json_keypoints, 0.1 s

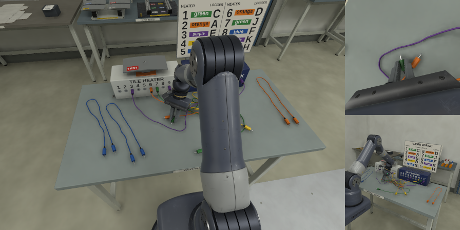R 508 72 17, -28 22 -94, 62 79 0, 14. Base. Head -9 50. Camera 17 161 648, 63 -11 -77, -15 -99 1
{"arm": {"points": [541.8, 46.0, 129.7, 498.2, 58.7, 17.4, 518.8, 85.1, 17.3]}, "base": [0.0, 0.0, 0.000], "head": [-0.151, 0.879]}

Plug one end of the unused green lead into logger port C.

{"arm": {"points": [541.4, 46.0, 129.2, 501.9, 63.9, 16.9, 514.5, 80.0, 16.9]}}
